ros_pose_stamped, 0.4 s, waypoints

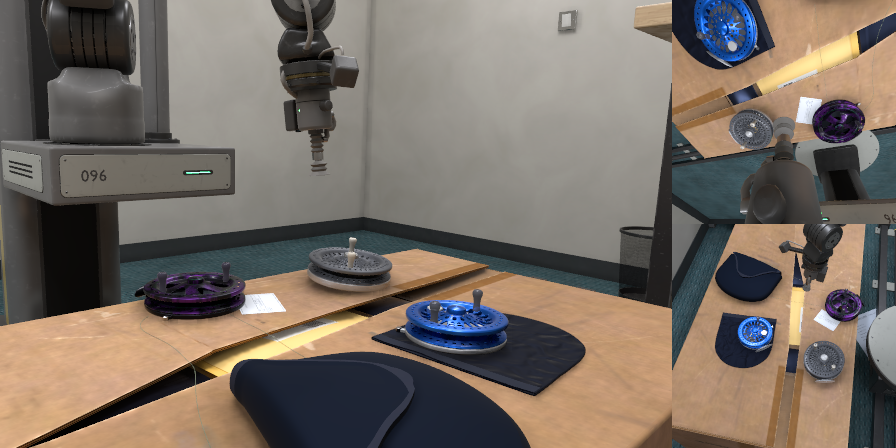R 495 99 594, 9 7 -99, -8 -99 -8, 40. Camera 990 -326 644, -73 67 -16, 67 74 3
pose: {position: {x: 0.4948, y: 0.0988, z: 0.5938}, orientation: {x: -0.998, y: 0.042, z: -0.042, w: 0.037}}
gripper: {position: 0.0400}

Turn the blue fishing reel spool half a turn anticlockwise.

pose: {position: {x: 0.5005, y: 0.1064, z: 0.5879}, orientation: {x: -0.997, y: 0.028, z: -0.061, w: 0.037}}
